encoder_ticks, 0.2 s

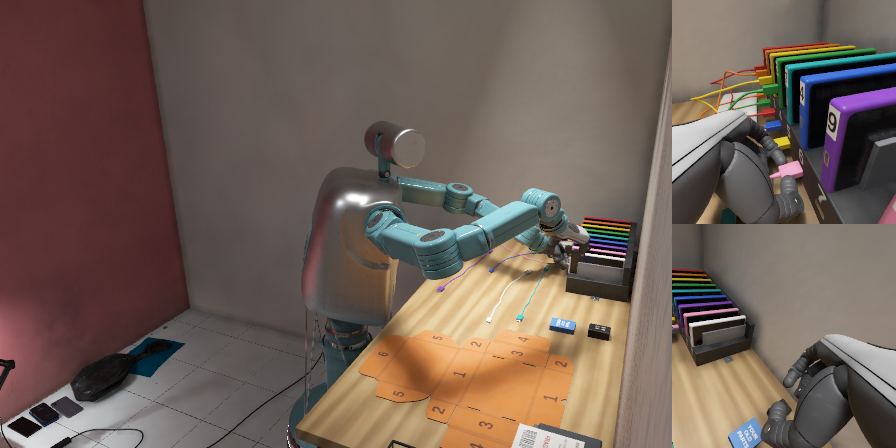R joints 147 76 -114 103 -79 61 -144, 562 -352 220, 1 38 -93, 100 -4 0, 11, tips 17 28 106, 18 66 108, 6 43 74. L joints 97 -2 -98 55 -147 77 -34, 750 22 15, 55 -26 -79, -46 -89 -2, 6, tips 17 -32 107, 18 -60 109, 7 -45 63. Torso joints 155. Base. Camera -28 -1631 804, 1 94 -34, 100 -2 -5
3720,2917,750,3218,1149,2745,413,11,17,28,106,18,66,108,6,43,74,3147,2023,930,2669,380,2919,1658,6,17,-32,107,18,-60,109,7,-45,63,155,0,0,2048

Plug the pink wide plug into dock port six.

3720,2916,750,3218,1149,2745,413,11,17,28,106,18,66,108,6,43,74,3146,2023,930,2665,381,2915,1656,11,16,-27,108,17,-65,109,7,-45,64,155,0,0,2048
